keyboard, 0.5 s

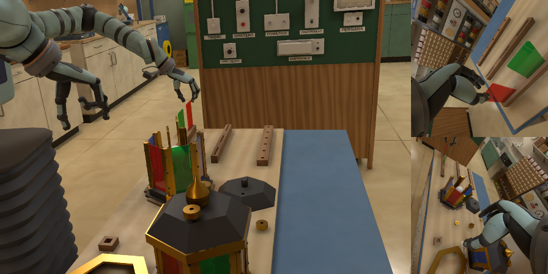R -230 202 673, 0 100 0, 82 0 57, 40, tips 13 3 104, 13 75 105, 5 37 62. L -88 347 1304, 9 98 18, -97 5 23, 20, tips 13 -23 105, 17 -56 106, 4 -55 105. Base. Camera 491, -3 35 94, 100 8 0

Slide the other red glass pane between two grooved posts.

L> f23 w5
